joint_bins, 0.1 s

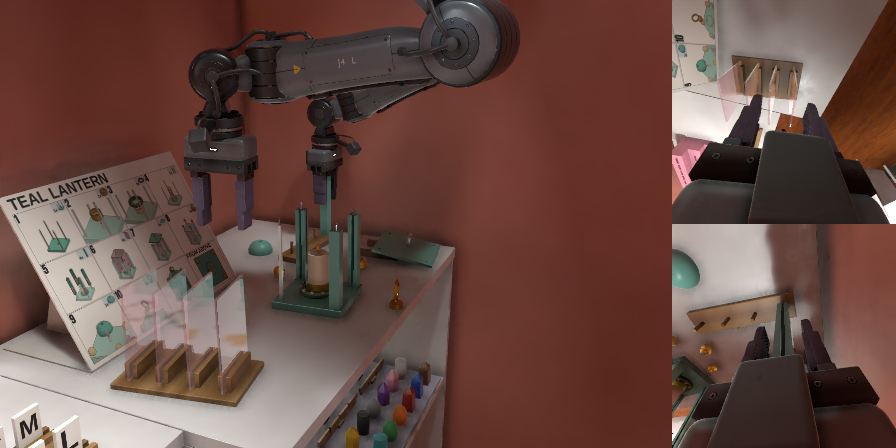R joints 8 7 4 64 -19 -71 6, 448 -308 110, 0 0 -100, 13 -99 0, 44. L joints -38 -4 2 125 33 -87 -111, 201 290 245, 0 0 -100, -96 -28 0, 56. Torso joints 786. Base. Camera -463 950 522, 55 -78 -30, -82 -57 0

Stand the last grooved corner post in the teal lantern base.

128 128 128 128 128 128 128 38 128 128 128 128 128 128 128 152 128 128 128 128
